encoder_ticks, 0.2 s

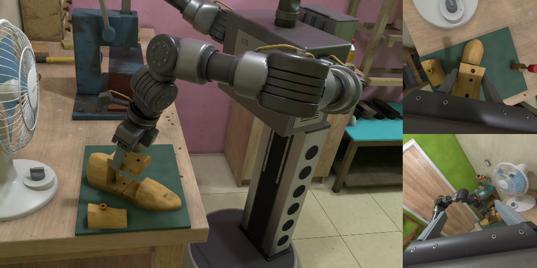R joints 115 51 -42 143 -64 -2 -7, 387 -112 448, 58 80 -15, 73 -59 -34, 110. L joints 112 27 -104 98 -64 12 -67, 588 130 105, 21 -26 -94, -79 -62 0, 54. Torso joints 658. Camera 836 797 623, -48 -70 -53, -86 50 11
3352,2625,1574,3675,1319,2021,1970,110,3320,2350,861,3162,1316,2181,1286,54,658

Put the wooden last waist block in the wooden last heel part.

3354,2624,1574,3676,1318,2022,1972,110,3298,2360,853,3171,1333,2157,1274,34,658
